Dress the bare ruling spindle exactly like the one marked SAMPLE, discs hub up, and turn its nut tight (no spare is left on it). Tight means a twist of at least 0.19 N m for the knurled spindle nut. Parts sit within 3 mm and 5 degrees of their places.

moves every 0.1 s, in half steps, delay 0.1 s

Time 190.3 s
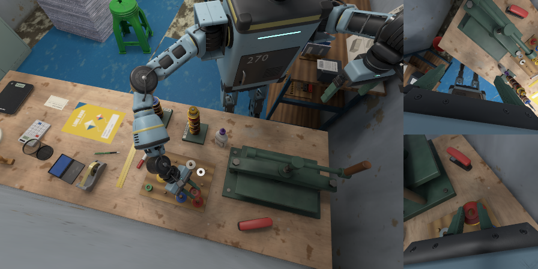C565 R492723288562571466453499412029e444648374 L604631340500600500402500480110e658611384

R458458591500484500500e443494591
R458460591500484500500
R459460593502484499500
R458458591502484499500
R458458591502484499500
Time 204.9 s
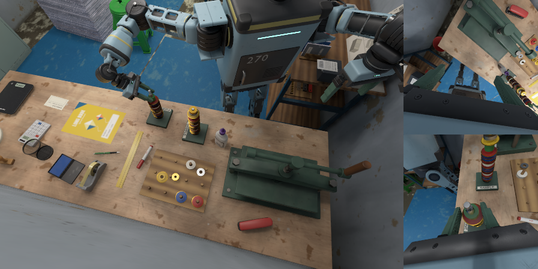C565 R440701393571571499498500400043e431648464 L604631340500600500402500480110e658611384

R449510474500504500496e484510463
R472528442500510500500e481518451
R504540415500514500500
R523546399501514502500
R526544396501516502500
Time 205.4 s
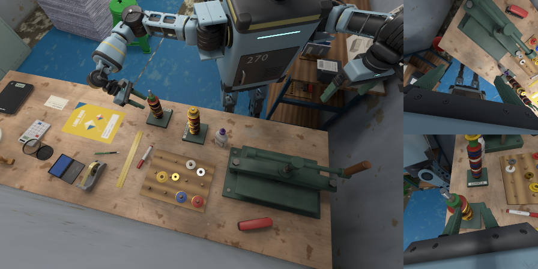C565 R433704382571570494492500400041e427650454 L603631340500600500402500480110e658611384

R527546398500516500500
R527546398498516501500
R526546396498516501500e493510421
R526546396498518501500
R528544393498518501500
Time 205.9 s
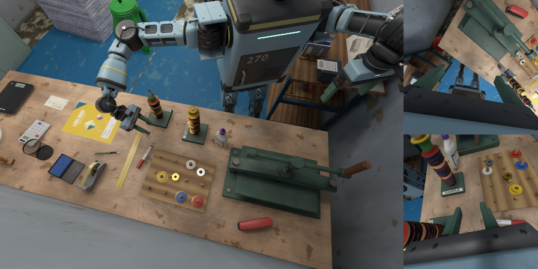C565 R441718352569570484477500403041e423652428 L604631340500600500402500480110e658611384

R526546396501516502500
R525546396501516502500
R525544396498518501500
R526546396498518501500e532508398
R526546400498516501500
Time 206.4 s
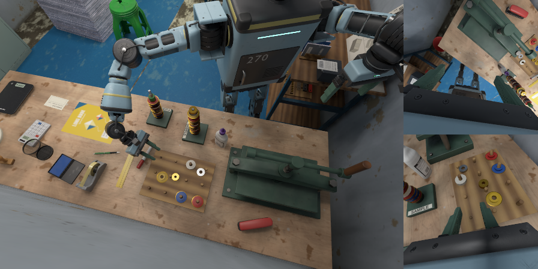C565 R447729327566571475464500407041e427650406 L604631340500600500402500480110e658611384

R522540417500514500500
R516526436498510501500
R509516467500506500500
hold
hold
